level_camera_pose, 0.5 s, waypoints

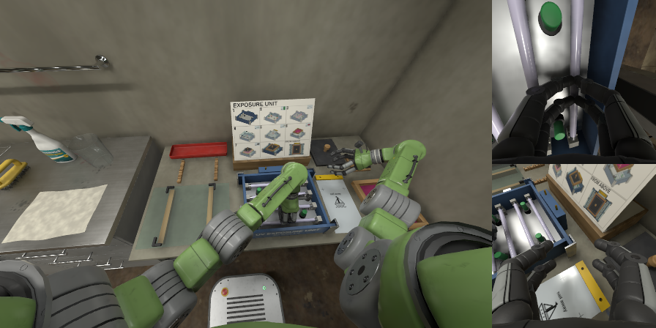R 410 599 490, -69 64 33, 43 0 90, 62, tips 18 -39 146, 18 39 147, -18 39 147, -18 -39 147. L 172 711 265, 2 96 -28, 8 -28 -96, 0, tips 19 5 147, 18 -7 146, -18 -6 146, -18 8 147. Base. Camera 768, 0 78 63, 100 0 0
R602650373431564533543500590062t500500500i500500500m500500500r500500500 L543678316502596472508472404000t500500500i500500500m500500500r500500500 B500500500

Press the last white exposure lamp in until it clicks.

R602649373431564533543500590062 L543679316503591459507459409021t500513500i500488500m500487501r500511500
